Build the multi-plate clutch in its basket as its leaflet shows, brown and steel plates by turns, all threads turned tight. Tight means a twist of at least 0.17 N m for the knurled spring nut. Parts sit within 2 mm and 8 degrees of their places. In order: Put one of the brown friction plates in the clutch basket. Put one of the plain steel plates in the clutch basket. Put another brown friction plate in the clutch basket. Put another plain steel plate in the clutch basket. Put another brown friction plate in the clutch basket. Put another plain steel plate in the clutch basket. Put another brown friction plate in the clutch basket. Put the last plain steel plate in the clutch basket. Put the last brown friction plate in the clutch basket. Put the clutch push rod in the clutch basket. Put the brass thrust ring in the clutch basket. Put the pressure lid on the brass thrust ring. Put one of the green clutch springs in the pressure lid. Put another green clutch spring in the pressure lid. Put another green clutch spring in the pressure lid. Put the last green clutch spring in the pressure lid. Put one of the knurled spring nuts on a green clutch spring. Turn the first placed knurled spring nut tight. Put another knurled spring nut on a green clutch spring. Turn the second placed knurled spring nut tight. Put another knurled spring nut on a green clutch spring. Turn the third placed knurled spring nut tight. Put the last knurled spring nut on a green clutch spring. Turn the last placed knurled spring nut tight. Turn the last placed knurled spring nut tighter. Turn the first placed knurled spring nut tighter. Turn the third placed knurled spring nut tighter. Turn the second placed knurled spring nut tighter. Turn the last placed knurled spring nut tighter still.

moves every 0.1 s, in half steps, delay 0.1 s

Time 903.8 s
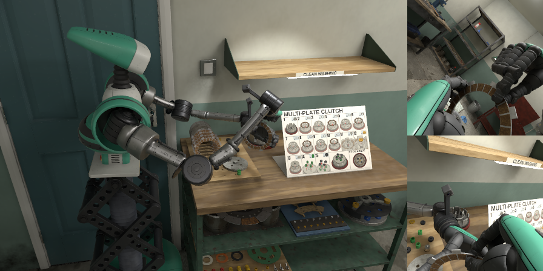C527 R552625530476589539558481579000t516540624i517553625m506545563r490543556l478542551e492636458 L550640528458496409409501542096t515526615i521383617m504380616r487383615l472387596e470647614

Lt500498501i500504502m500503502l500503502
Li500504503
Lt499498501i500505503m500502502
Ll500501501
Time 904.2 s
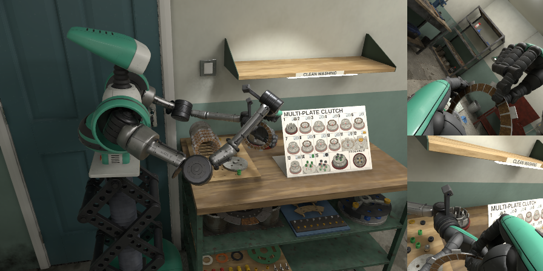C527 R552625530476589539558481579000t516540624i517553625m506545563r490543556l478542551e492636458 L550640528458496409409501542096t515523616i521384618m504384619r487383615l472391599e470647614

Lt500499500
hold
hold
hold
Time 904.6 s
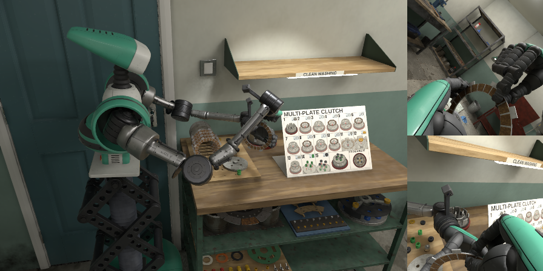C527 R552625530476589539558481579000t516540624i517553625m506545563r490543556l478542551e492636458 L550640528458496409409501542096t515523616i521384618m504385620r487383615l472392600e470647614

hold
hold
Lr500502501
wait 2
Lt499500500i500502501r500501500
Lt499500500i500500501r501500500
Lt500501499i500499499m500499499r500499499l500499499
Lt500502499i500500499m500498499r500498499l500498498
Lt498503499i500499499m500497498r500497498l500497498
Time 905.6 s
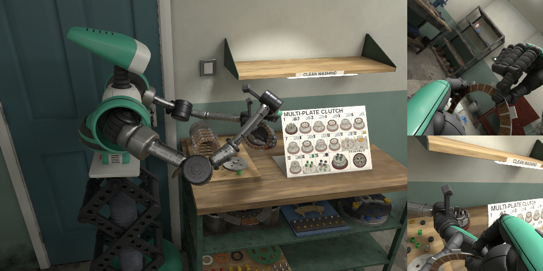C527 R552625530476589539558481579000t516540624i517553625m506545563r490543556l478542551e492636458 L550640528458496409409501542096t515524616i521381617m504385620r487382615l472392600e470647614

Lt500503498i500498498m500496497r500497498l500497498
Lt500509492i500491492m500490493r500492493l500491492
Lt502508493m500491493l499490491
Lt501505496i500494495r501495496
